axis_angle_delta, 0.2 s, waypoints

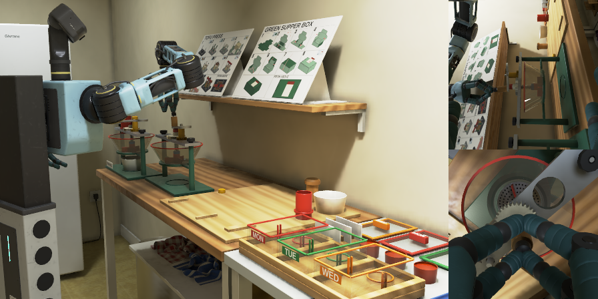R 460 -66 302, 0 0 -100, 91 41 0, 0, tips 18 -5 130, 19 6 131, -19 4 131, -19 -6 131. L 164 237 155, 21 -98 3, 3 -3 -100, 112, tips 19 66 131, 19 -66 131, -19 -66 131, -19 66 131. Base. Camera -824 -1454 448, 75 65 -16, 65 -76 -1

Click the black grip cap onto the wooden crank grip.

right position: 0.0 -0.1 -0.8; rotation: -0.40 0.89 0.21 0.1; thumb: 0.0 1.6 -0.9; index: 0.0 -2.5 -1.5; middle: 0.0 -2.7 -1.7; ring: 0.0 2.5 -1.6
left position: 0.0 0.0 0.0; rotation: 1.00 -0.08 -0.05 0.1
base: 0.0 0.0 0.0
